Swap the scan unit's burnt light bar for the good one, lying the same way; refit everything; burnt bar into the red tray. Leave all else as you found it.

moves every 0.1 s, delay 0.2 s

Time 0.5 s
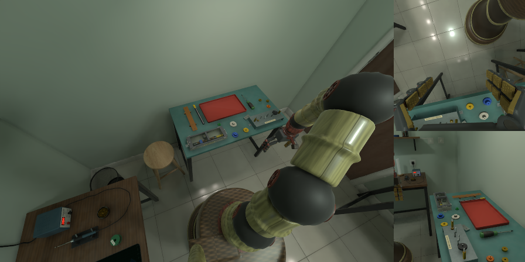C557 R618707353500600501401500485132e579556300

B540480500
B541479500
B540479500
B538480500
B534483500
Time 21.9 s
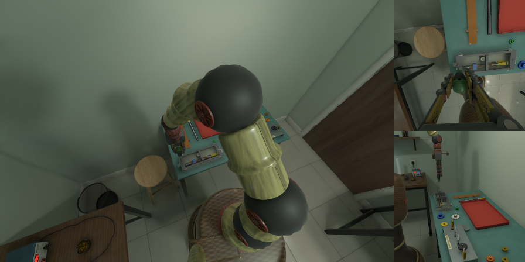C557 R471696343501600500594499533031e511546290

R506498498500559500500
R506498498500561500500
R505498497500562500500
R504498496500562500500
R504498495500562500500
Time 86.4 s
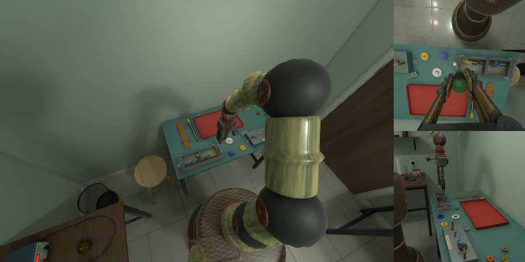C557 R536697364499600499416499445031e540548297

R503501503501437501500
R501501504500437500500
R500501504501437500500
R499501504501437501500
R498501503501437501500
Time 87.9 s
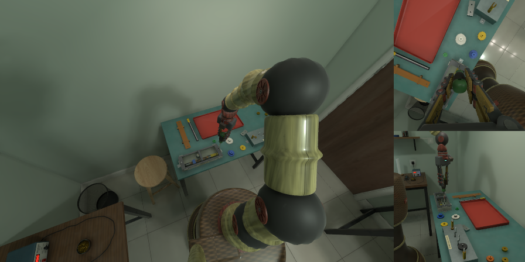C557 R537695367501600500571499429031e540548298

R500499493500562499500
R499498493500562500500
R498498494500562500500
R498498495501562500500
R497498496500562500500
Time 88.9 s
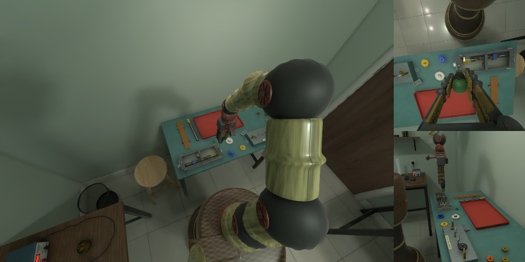C557 R536695363499600499401499484031e540547295

R497498502501562500500
R498498503501563500500
R499498504501562500500
R499498504501562500500
R500498504500562500500
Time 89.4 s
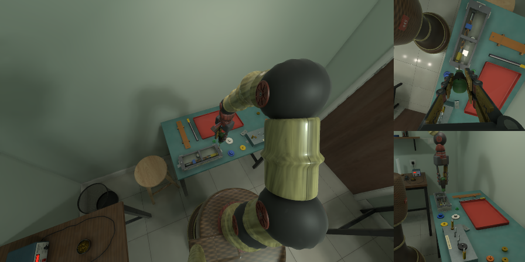C557 R533695364499600500441499581031e539547296

R501499504500558500500
R502502503500538500500
R501505500501511499500
R500504496501478500500
R500501495501457500500
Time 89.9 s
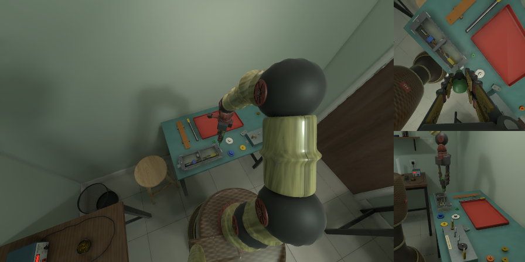C557 R533696367500600501534500594031e538548297

R500501496500465501500
R501501498500484500500
hold
R501501499
R501501498501496501500
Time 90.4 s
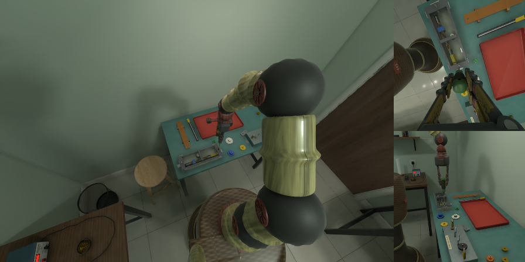C557 R533696366500600500494500600031e538548298

R501501497501475501500
R502501495500453501500
R502501494500441501500
R503501494500438501500
R504501495500438501500
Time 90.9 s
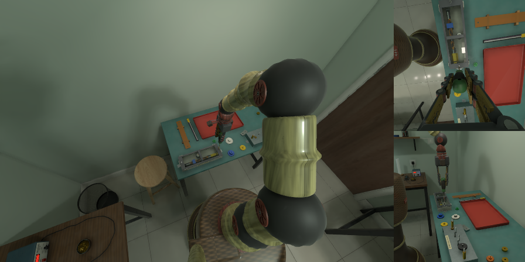C557 R533696365500600500463500593031e538548298

R505501496500438501500
R506501497500438501500
R506501498500438501500
R506501500500438501500
R505501501500438500500
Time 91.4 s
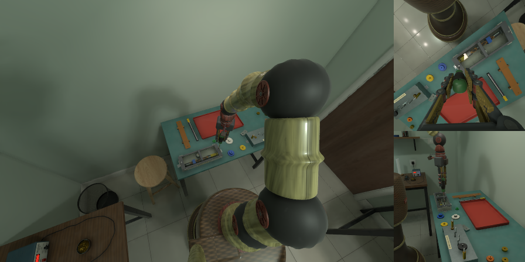C557 R535696364499600500401499511031e539548296

R505501501500438500500
R504501502501437500500
R504501503500437501500
R503501504500438500500
R502501504500438501500
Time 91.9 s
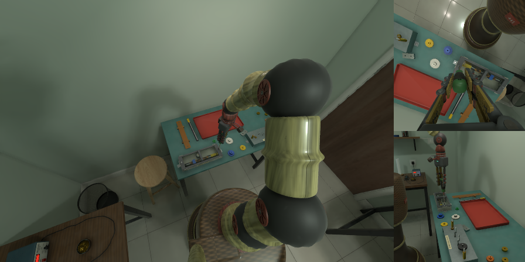C557 R537696364500600499444499417031e540548297

R500501503501438501500
R499501503501438501500
R498501503501438500500
R497501503500438501500
R497501502500442501500
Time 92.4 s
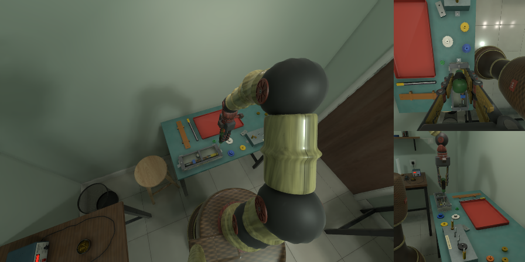C557 R537696367501600499547499412031e540549299

R498501500501462501500
R500501498501484500500
R501501498501496500500
hold
R501501499
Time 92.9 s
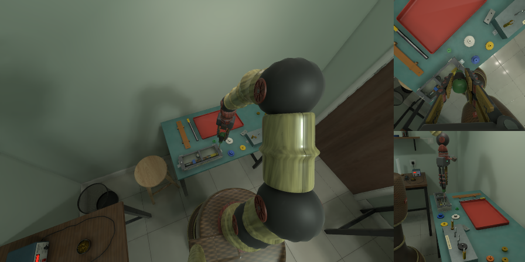C557 R536696368501600499595499469031e539549299

hold
R501499499501502500500
R501496499501504500500
R503482501501505500500
R506468507501507500500
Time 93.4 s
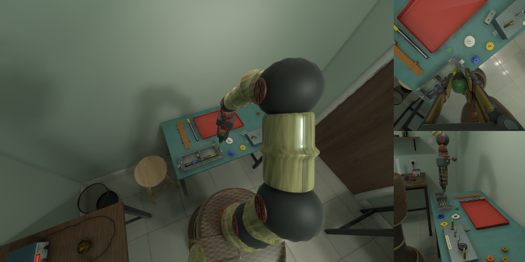C557 R536696368501600499595499468031e539549299

R516469524503518501500
R527483539504530502500
R534497550504537503500
R535505553504538504500
R534507552505539504500
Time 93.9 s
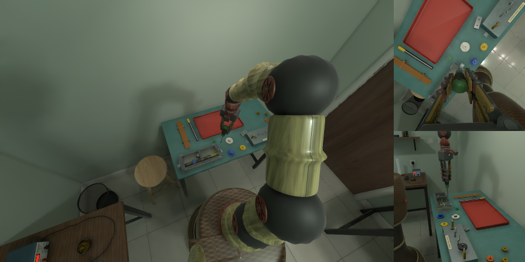C557 R542686378500600503583502444031e542547299

R534506551505539504500
R534505550505539505500
R534506551505539506500
R534506552504540506500
R534506552504539507500
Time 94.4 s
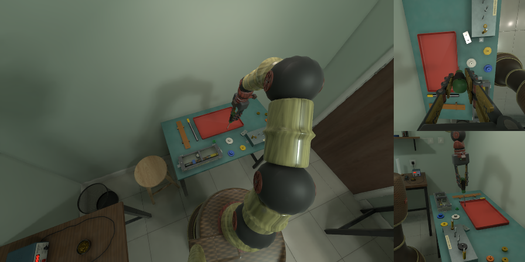C557 R559690404496599510528511405031e551557314

R533506552504539507500
R533506551503539508500
R533506551503539509500
R533506552503539510500
R533506551503538510500
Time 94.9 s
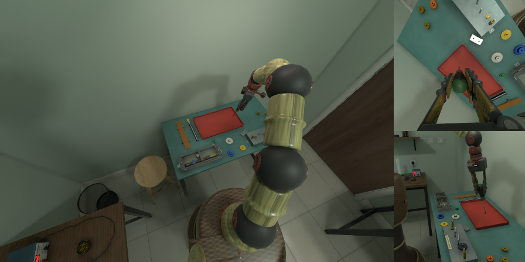C557 R577694430492598518459514410031e561572329

R531505550503537510500
R526504542502531509500
R519503532502524507500
R510500517502514504500
hold
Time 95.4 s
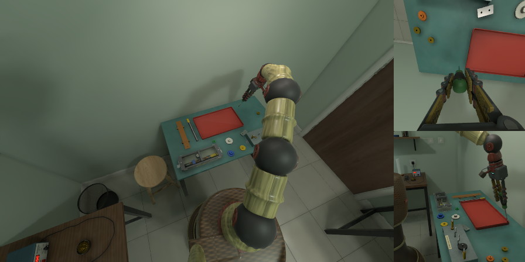C557 R593697455489596526411503454031e571593343

hold
hold
R499499499
hold
R499499499
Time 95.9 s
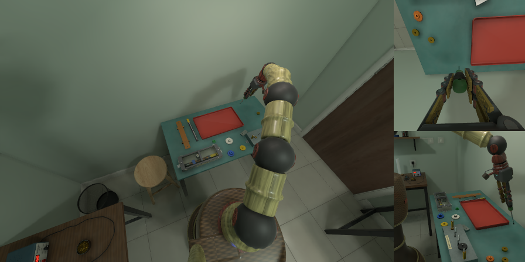C557 R596698460489595529406500465031e572597345

R497499499
R495499499
hold
R498498499
hold
